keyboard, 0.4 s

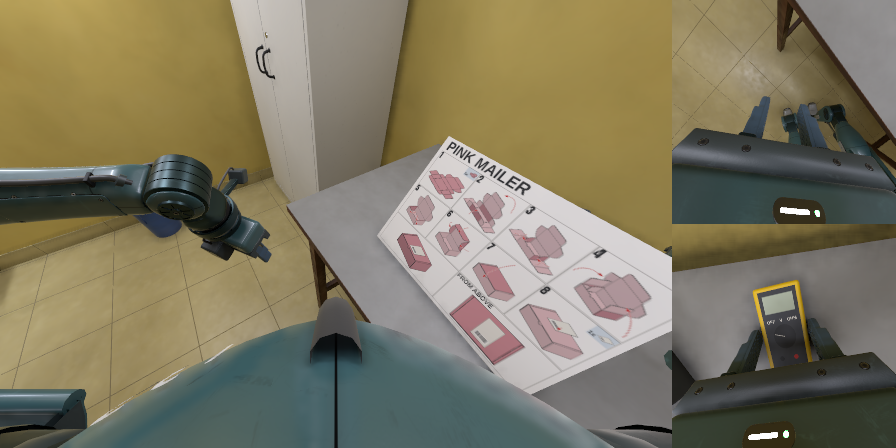R 778 484 257, 29 93 22, 63 -1 -78, 64. L -162 371 261, 11 97 24, 91 0 -41, 39. Base. Head 0 48. Camera 1341, 0 74 67, 100 0 0

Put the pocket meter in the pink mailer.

R> r2 s1 x17
